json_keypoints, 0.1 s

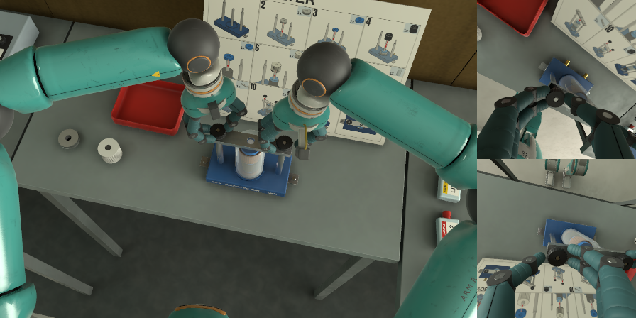R 488 -104 167, 1 12 -99, -15 98 12, 33, tips 0 -26 145, 12 25 147, -12 25 147. L 499 21 166, -1 -11 -99, 45 -89 9, 19, tips 0 19 145, 12 -17 145, -12 -18 145. Base. Camera 116 -65 905, 40 5 -91, 13 -99 0
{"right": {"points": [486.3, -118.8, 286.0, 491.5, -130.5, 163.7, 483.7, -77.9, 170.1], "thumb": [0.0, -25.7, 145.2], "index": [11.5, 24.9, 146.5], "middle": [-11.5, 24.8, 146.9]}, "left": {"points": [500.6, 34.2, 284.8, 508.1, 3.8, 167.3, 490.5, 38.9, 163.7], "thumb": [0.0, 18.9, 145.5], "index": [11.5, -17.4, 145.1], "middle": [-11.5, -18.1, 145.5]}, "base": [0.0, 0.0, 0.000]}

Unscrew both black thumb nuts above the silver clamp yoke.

{"right": {"points": [485.3, -117.5, 286.4, 477.7, -128.4, 164.2, 495.4, -78.3, 170.3], "thumb": [0.0, -25.4, 145.2], "index": [11.5, 25.0, 146.5], "middle": [-11.5, 24.9, 146.8]}, "left": {"points": [501.1, 36.5, 286.0, 510.1, 16.3, 167.4, 489.8, 30.5, 166.0], "thumb": [0.0, -4.7, 134.5], "index": [11.5, -1.7, 139.8], "middle": [-11.5, -2.9, 139.5]}}
